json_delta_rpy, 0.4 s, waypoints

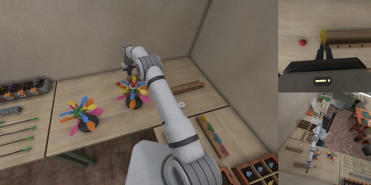R 691 387 83, 3 2 -100, 60 -80 0, 8. Base. Head 11 53. Camera -3 165 801, 59 12 -80, 20 -98 0

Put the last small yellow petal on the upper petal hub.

{"arm": {"position": {"x": -78.6, "y": 30.2, "z": 56.8}, "rotation": {"roll": 0.1, "pitch": -0.1, "yaw": 22.8}, "grip": 0.05}, "base": {"forward": 0.2, "left": 0.0, "turn_left": 0.0}}
